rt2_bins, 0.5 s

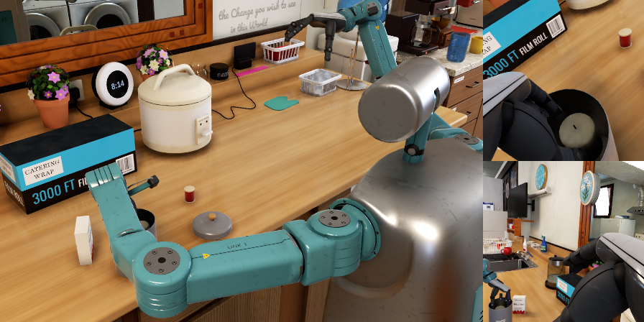R 518 -181 459, -21 75 -62, 71 56 43, 96, tips 15 -12 123, 21 106 124, 4 106 125. L 536 378 117, -16 -27 -95, -97 20 10, 21, tips 15 -22 124, 15 -71 125, 7 -45 63. Camera -321 828 827, 64 -59 -49, -67 -74 2

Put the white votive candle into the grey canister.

0 128 128 128 128 128 128 0 128 128 128 128 128 128 128 128 128 127 124 89 139 127 128 238 128 128 128 128 128 128 128 128 128
